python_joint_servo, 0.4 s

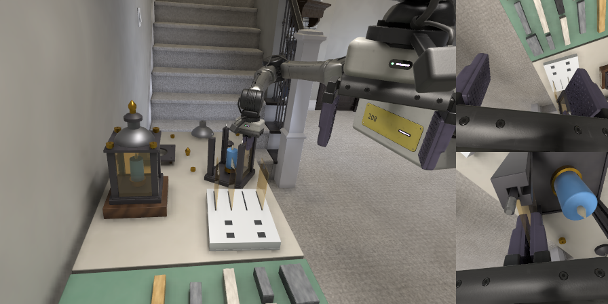R joints 74 70 -92 128 75 -81 10, 380 -316 155, 0 0 -100, 76 -65 0, 3. L joints 121 58 -97 92 107 -109 86, 498 383 483, 0 0 -100, 77 -64 0, 94. Torso joints 396. Base. Camera 741 629 603, -26 -86 -43, -96 26 7
right.servo_j([1.293, 1.221, -1.598, 2.234, 1.317, -1.409, 0.171])
right.gripper.move(0.003)
left.servo_j([2.105, 1.021, -1.690, 1.613, 1.873, -1.896, 1.497])
left.gripper.move(0.094)
torso.move(0.396)
base.move(0.000, 0.000, 0.000)

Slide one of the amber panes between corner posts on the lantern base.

right.servo_j([1.291, 1.221, -1.599, 2.233, 1.316, -1.405, 0.170])
right.gripper.move(0.017)
